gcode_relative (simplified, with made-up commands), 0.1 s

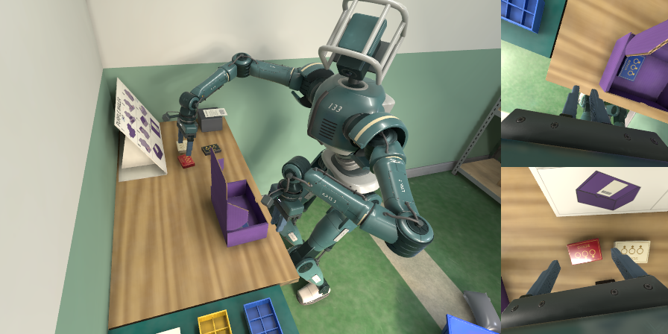R 593 -258 84, 18 5 -98, 19 -98 -1, 95. L 388 284 138, 14 2 -99, 14 -99 0, 21. Base. Camera 685 801 832, -28 -73 -63, -95 31 6

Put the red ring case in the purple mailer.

T1 G91 G1 X0.2 Y0.0 Z-16.1
